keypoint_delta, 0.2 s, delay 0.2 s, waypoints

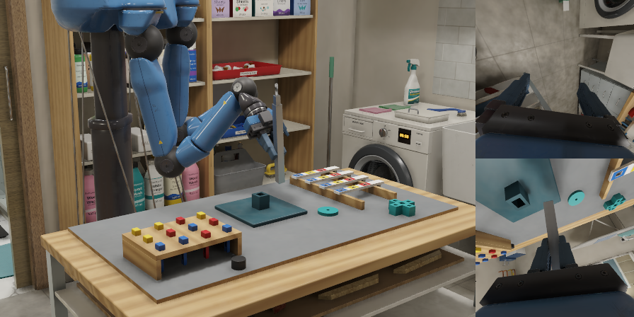R 109 435 1700, 41 71 -57, 88 -16 45, 19. L 146 568 2430, 48 85 20, 83 -52 22, 94. Base. Camera 612, 0 26 97, 100 0 0

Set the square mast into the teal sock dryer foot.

R446524498518478489496490487 L500500500500500500500500500 B500500500
